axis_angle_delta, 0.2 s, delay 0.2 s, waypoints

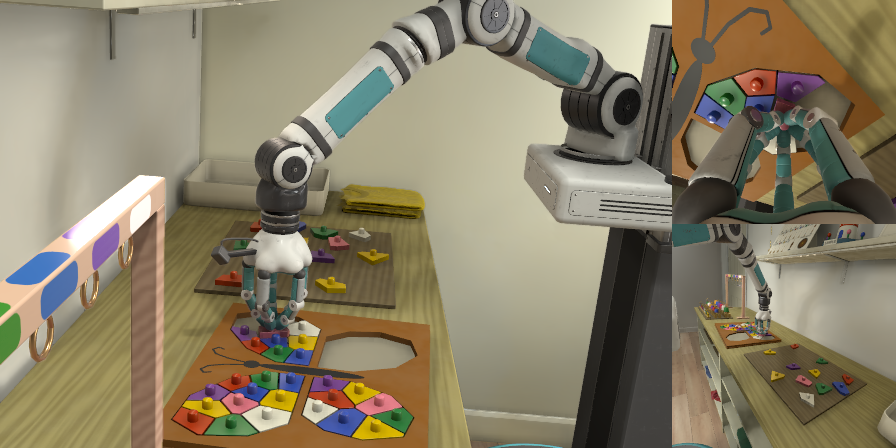R 616 354 803, 1 1 -100, -32 -95 -1, 8, tips 0 -12 146, 12 -4 146, 7 10 146, -7 10 146, -11 -4 146. Base. Camera 493 1521 1313, 3 -96 -28, -100 -5 7

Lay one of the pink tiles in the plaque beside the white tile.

position: 0.0 0.1 -0.5; gripper: 0.0; thumb: 0.0 1.2 -0.7; index: -1.8 0.6 -1.2; middle: -1.0 -1.4 -1.1; ring: 1.2 -1.4 -1.2; little: 1.7 0.5 -1.1
base: 0.0 0.0 0.0
